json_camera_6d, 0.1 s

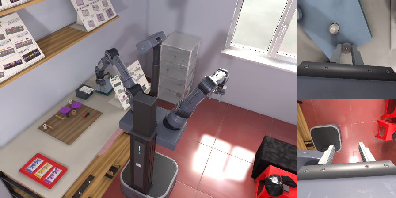R 506 -3 1807, -4 77 64, 89 32 -33, 62. L -443 -94 2254, -4 77 64, 55 55 -63, 25. Base. Camera 1441, 4 -77 -64
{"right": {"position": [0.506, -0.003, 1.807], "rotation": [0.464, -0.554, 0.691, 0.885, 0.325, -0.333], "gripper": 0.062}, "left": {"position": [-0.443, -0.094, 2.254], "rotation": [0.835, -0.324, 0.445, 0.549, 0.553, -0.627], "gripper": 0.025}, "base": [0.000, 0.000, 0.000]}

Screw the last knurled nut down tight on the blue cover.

{"right": {"position": [0.506, -0.002, 1.807], "rotation": [0.464, -0.555, 0.691, 0.885, 0.326, -0.333], "gripper": 0.062}, "left": {"position": [-0.443, -0.093, 2.254], "rotation": [0.842, -0.316, 0.436, 0.537, 0.557, -0.634], "gripper": 0.040}, "base": [0.000, 0.000, 0.000]}
